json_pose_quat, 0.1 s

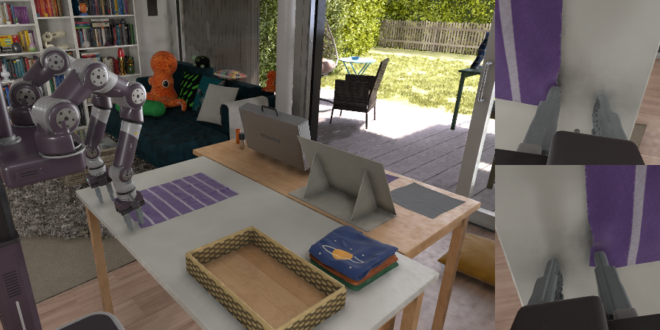R 279 -136 823, 15 4 -99, 99 8 15, 36. L 274 142 824, 13 -3 -99, -99 8 -13, 36. Base. Camera -221 -1433 1602, 58 72 -38, 78 -63 0
{"right": {"position": [0.279, -0.136, 0.823], "rotation": [0.043, 0.675, 0.734, 0.063], "gripper": 0.036}, "left": {"position": [0.274, 0.142, 0.824], "rotation": [0.040, -0.675, 0.735, -0.055], "gripper": 0.036}, "base": [0.000, 0.000, 0.000]}

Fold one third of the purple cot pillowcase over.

{"right": {"position": [0.276, -0.136, 0.836], "rotation": [0.032, 0.674, 0.737, 0.048], "gripper": 0.038}, "left": {"position": [0.270, 0.142, 0.837], "rotation": [0.028, -0.676, 0.736, -0.041], "gripper": 0.038}}
